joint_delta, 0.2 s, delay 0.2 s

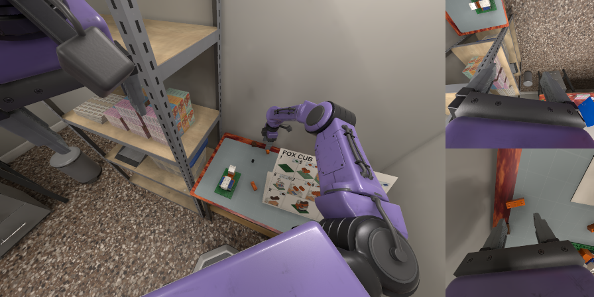R joints 103 33 14 55 -12 -59 -67, 579 -469 85, -1 0 -100, -95 32 1, 56. L joints 161 27 78 98 87 135 -135, 328 79 621, 26 14 -96, -45 89 1, 94. Torso joints 826. Base. Camera 121 -26 757, 59 -21 -78, -34 -94 0

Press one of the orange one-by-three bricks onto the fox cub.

R405500538406521501443500 L501500500501500501500500 B500500500
